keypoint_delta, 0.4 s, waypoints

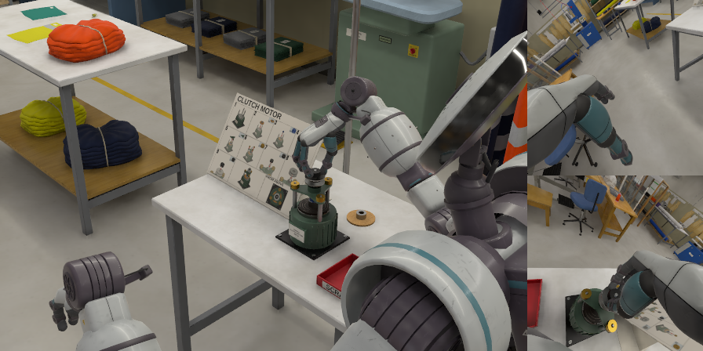R 145 924 1659, 1 100 0, -100 1 -10, 20, tips 21 37 153, 34 76 154, 8 79 154. L -349 923 982, 0 100 0, 69 0 -73, 119, tips 21 13 152, 30 -130 154, 6 -130 154. Base. Camera 1924, 0 49 87, 100 0 0

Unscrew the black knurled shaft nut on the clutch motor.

R500501501504500500495500499t500499500i500501500m500501500 L500500501 B500500500
